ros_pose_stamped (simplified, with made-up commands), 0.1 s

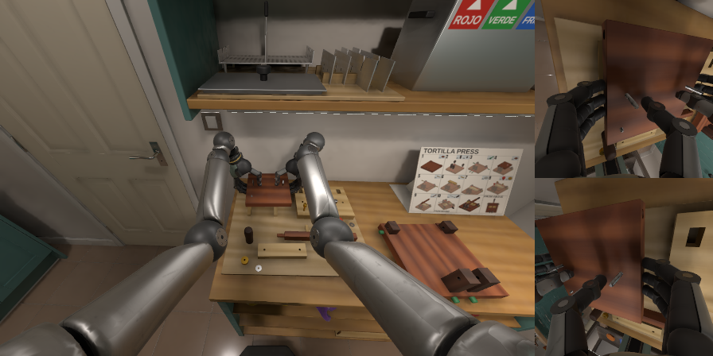R 716 -78 123, 0 40 -92, 0 -92 -40, 50, tips 0 -35 145, 23 33 146, 0 33 146, -23 33 146. L 713 68 124, 0 -37 -93, 1 -93 37, 50, tips 0 35 145, 23 -33 147, 0 -33 146, -23 -33 146. Base. Head 0 41. Camera 144 0 671, 75 0 -66, 0 -100 0
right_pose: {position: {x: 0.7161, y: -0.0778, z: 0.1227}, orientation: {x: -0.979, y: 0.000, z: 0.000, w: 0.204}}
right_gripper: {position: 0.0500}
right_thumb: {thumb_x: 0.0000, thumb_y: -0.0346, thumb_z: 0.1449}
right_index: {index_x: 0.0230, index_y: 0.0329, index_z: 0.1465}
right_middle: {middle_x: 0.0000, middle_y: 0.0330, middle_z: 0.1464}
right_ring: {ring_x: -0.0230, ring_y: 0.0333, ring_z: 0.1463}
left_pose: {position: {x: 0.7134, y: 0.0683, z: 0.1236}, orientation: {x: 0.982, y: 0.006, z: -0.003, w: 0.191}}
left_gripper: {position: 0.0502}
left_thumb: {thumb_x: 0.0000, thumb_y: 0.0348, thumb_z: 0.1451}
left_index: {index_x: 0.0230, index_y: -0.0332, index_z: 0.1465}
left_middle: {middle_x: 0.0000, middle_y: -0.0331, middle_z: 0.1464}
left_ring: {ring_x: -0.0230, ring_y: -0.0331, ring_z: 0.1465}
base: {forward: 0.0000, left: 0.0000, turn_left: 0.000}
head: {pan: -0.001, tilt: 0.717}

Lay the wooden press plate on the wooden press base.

right_pose: {position: {x: 0.7134, y: -0.0663, z: 0.1477}, orientation: {x: -0.977, y: -0.004, z: 0.002, w: 0.213}}
right_gripper: {position: 0.0352}
right_thumb: {thumb_x: 0.0000, thumb_y: -0.0352, thumb_z: 0.1449}
right_index: {index_x: 0.0230, index_y: 0.0161, index_z: 0.1430}
right_middle: {middle_x: 0.0000, middle_y: 0.0150, middle_z: 0.1427}
right_ring: {ring_x: -0.0230, ring_y: 0.0140, ring_z: 0.1419}
left_pose: {position: {x: 0.7120, y: 0.0561, z: 0.1478}, orientation: {x: 0.980, y: 0.001, z: -0.002, w: 0.200}}
left_gripper: {position: 0.0352}
left_thumb: {thumb_x: 0.0000, thumb_y: 0.0345, thumb_z: 0.1451}
left_index: {index_x: 0.0230, index_y: -0.0147, index_z: 0.1427}
left_middle: {middle_x: 0.0000, middle_y: -0.0148, middle_z: 0.1426}
left_ring: {ring_x: -0.0230, ring_y: -0.0147, ring_z: 0.1426}
base: {forward: 0.0000, left: 0.0001, turn_left: 0.000}
